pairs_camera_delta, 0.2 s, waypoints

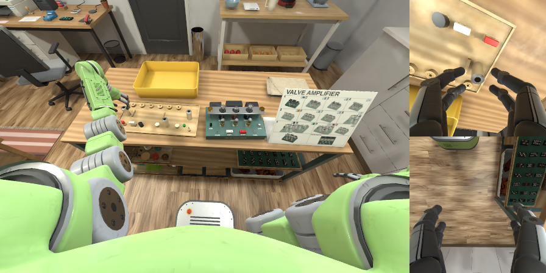R 600 234 567, 0 52 86, 1 -86 52, 126, tips 18 -74 147, 18 74 147, -18 74 147, -18 -74 147. L -490 -177 801, -5 37 93, -96 22 -14, 47, tips 19 31 147, 18 -31 147, -18 -31 147, -18 31 146. Base. Camera 1476, 0 -52 -86

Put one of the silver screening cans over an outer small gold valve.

R: position x=+0 y=+0 z=+0 rotation rx=-0.1 ry=-0.1 rz=+0.0 index index_x=+0 index_y=+0 index_z=+0 middle middle_x=+0 middle_y=+0 middle_z=+0 ring ring_x=+0 ring_y=+0 ring_z=+0 | L: position x=+0 y=+11 z=+16 rotation rx=-0.1 ry=+0.5 rz=-0.3 thumb thumb_x=+0 thumb_y=+0 thumb_z=+0 index index_x=+0 index_y=+0 index_z=+0 middle middle_x=+0 middle_y=+0 middle_z=+0 ring ring_x=+0 ring_y=+0 ring_z=+0 | base forward=+0 left=+0 turn_left=+0.0
